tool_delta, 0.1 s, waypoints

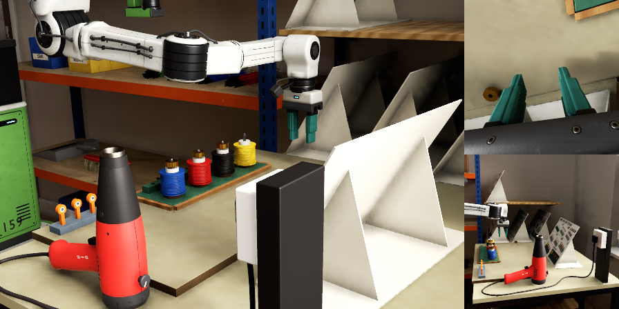R 172 386 1476, 0 100 0, -73 0 68, 44. Base. Camera 484, -1 28 96, 100 3 0

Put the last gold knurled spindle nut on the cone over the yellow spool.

R500500500 B559500499
